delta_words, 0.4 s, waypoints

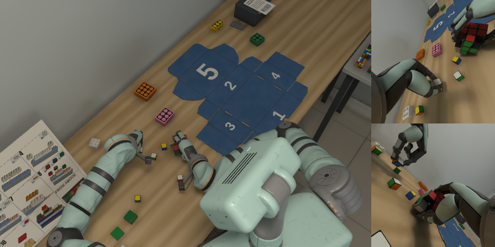R -27 1147 637, -23 81 54, -35 -59 73, 49, tips 11 14 104, 21 76 105, 6 77 105. L -165 1130 620, 2 100 2, -13 2 -99, 7, tips 13 -24 104, 14 -51 106, 5 -37 55. Base. Camera 1185, -1 84 54, 100 1 0

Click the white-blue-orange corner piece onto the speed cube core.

R down 9 away 2 tipnear 1 tipright 1 close 15t506543481i498467494m499466490 L left 7 up 6 near 20 tipaway 5 cw 10 tipleft 23 close 7t501489497i501511496m500500498 B500500500
